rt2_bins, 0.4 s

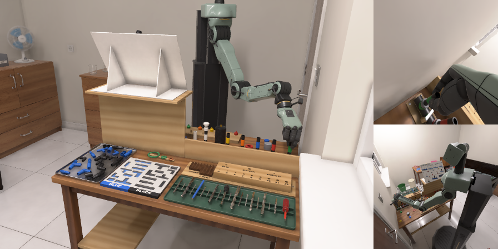R 811 180 107, 4 0 -100, 100 -3 4, 3, tips 20 41 148, 21 71 150, 8 54 76, -13 51 67. Base. Camera 1927 -451 642, -93 13 -35, 13 99 2

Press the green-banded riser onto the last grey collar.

0 128 128 127 128 128 128 255 128 128 128 128 128 128 128 128 128 128 128 128 128 128 128
